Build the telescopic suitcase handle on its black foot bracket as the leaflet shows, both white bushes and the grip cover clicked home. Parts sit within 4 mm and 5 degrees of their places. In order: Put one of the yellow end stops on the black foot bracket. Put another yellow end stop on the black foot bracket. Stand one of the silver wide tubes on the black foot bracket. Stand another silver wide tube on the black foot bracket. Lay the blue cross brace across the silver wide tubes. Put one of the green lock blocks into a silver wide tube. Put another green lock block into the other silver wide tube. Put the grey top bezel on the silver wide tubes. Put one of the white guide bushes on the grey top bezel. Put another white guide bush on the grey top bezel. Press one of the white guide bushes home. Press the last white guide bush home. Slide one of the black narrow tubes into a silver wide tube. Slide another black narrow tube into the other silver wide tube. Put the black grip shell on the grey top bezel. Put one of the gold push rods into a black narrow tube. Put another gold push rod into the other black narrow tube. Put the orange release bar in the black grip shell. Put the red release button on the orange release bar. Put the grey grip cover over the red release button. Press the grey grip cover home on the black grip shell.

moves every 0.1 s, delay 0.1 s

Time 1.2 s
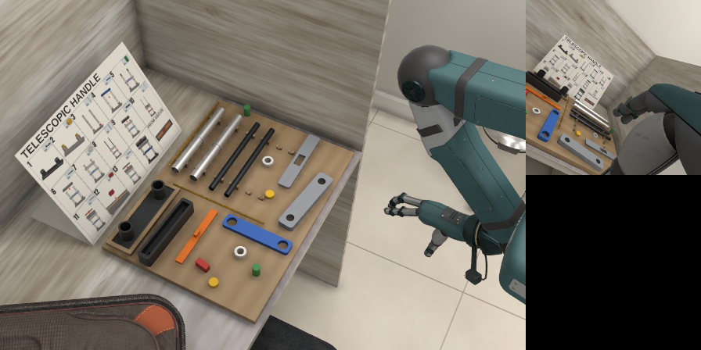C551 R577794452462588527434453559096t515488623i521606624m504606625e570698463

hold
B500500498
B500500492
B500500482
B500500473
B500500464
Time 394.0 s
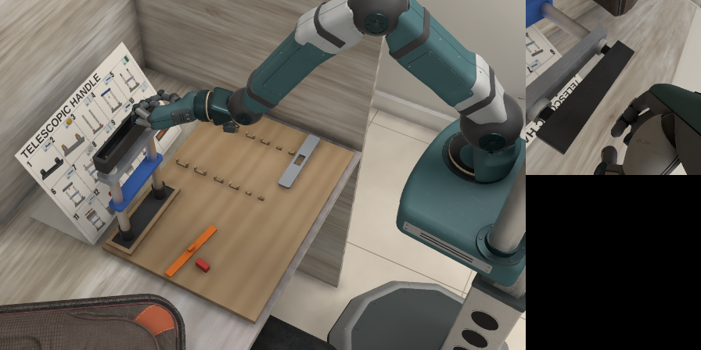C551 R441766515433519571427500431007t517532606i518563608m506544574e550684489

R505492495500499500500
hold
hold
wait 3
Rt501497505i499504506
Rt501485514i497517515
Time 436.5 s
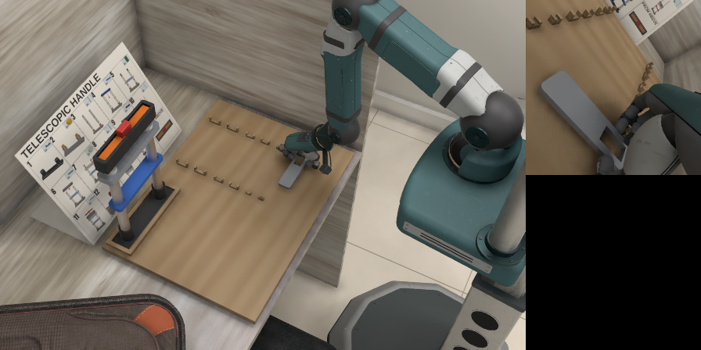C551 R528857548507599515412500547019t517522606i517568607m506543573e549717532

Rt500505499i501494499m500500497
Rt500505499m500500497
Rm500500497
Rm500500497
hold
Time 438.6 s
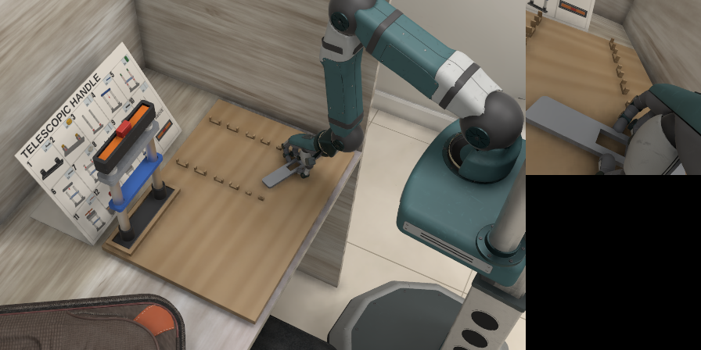C551 R524857542477596487448500586018t516524607i518569608m506545563e547720532

Rt500495500i500504500
Rt499493500i499507499m500499503
Rt500496500m500500506
Rt500499500i499503499m500498507
Rm500500506
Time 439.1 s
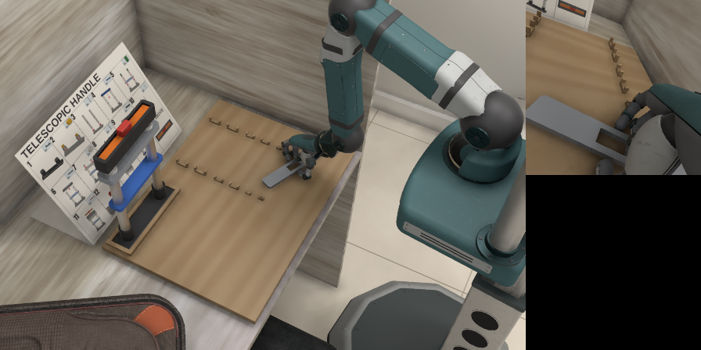C551 R524858542477596487448500586027t516518607i517576608m506544567e547720532

Rt501506500i500495500m500500506
hold
Ri500495500
Ri500495500
Rt500499500i501495500
Rt500497499i500499499
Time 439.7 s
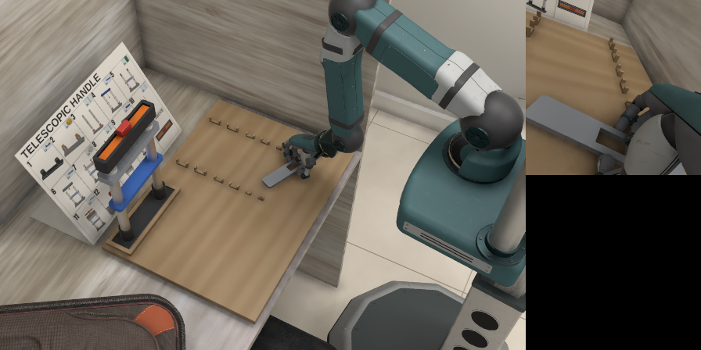C551 R524858542477596487448500586019t517523607i517570608m506544574e547720532

Rt500500499i500498499m500500498
Rt500504498i500497498m500500497
Rm500500497
Rt501506499i501494499m500500497
Rm500500497
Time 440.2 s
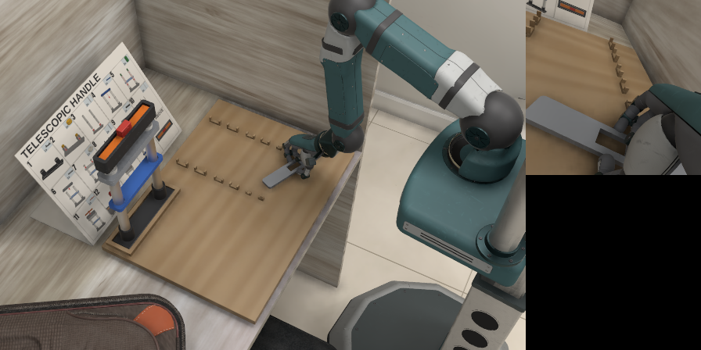C551 R524858542477596487448500586018t517523606i517569607m506544571e547720532

Rt500505499m500500497
Rm500500497
Ri501493497m500500497
hold
Rm500500497
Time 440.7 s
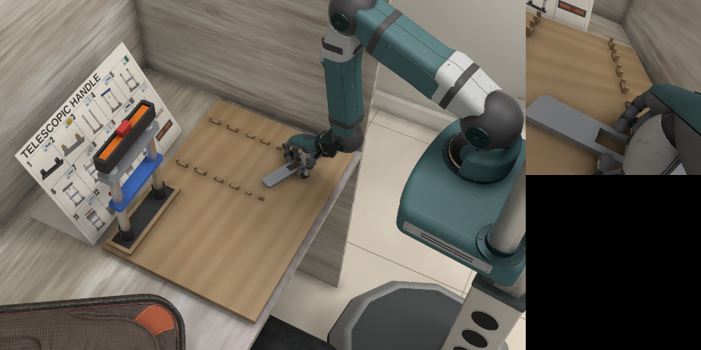C551 R524858542477596487448500586018t517523607i517568608m506544567e547720532

hold
R500498500
R500494500m500501498
R497487498
R493480496499499500500
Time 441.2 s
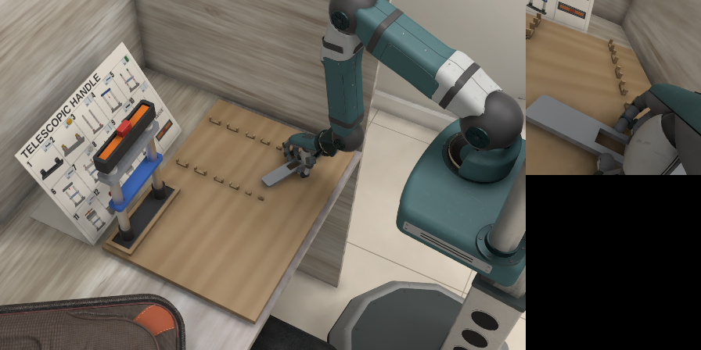C551 R524856542477596487448500586018t517523607i517568608m506544563e547719532

R485471492499496499500
R477465489499494499500
R470461484499492499500
R466461481499492500500
R463460480499491500500
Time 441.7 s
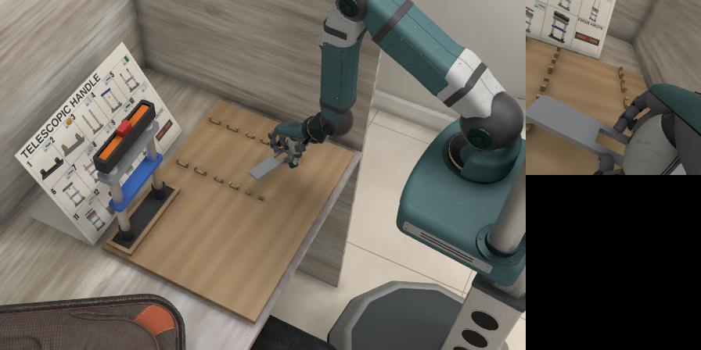C551 R514840537480597483441502581018t517524607i517568608m506545563e549703523

R462460480499491499500
R462459479499492499500
R462460479499492500500
R462460479499493500500
R462459480499493500500
